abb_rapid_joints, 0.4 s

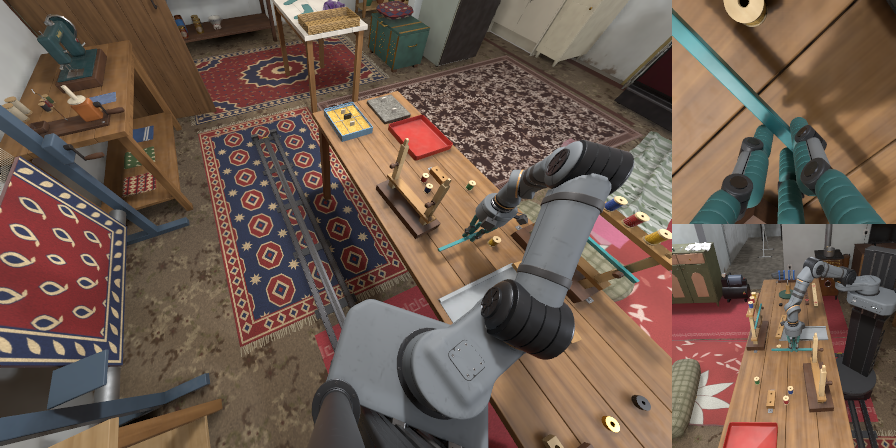R joints 40 -31 57 94 -9 34 -150, 579 -165 59, 0 0 -100, -75 -66 0, 19. Torso joints 835. Base. Camera 5 190 854, 49 17 -86, 32 -95 0
MoveAbsJ [40.2,-31.1,56.8,93.7,-8.5,34.4,-149.7], vmax, fine, tool0;
g_MoveTo 19.3;
Set_torso [835.2];
Set_base [0.0,0.0,0.0];

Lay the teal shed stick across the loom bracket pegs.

MoveAbsJ [39.8,-30.9,50.0,95.7,-10.0,39.8,-148.5], vmax, fine, tool0;
g_MoveTo 11.1;
Set_base [0.2,0.1,0.0];
